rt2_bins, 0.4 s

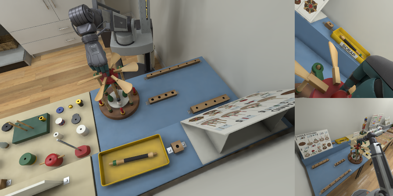R 622 -37 1077, 1 1 -100, 96 29 1, 3, tips 15 31 121, 16 65 122, 7 32 70, -8 28 64, -17 31 56. Base. Camera 1079 142 1549, -53 0 -85, 7 100 -5

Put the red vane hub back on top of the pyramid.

0 128 128 127 128 128 128 255 128 128 128 128 128 128 128 128 128 128 128 128 128 128 128 128 128 128
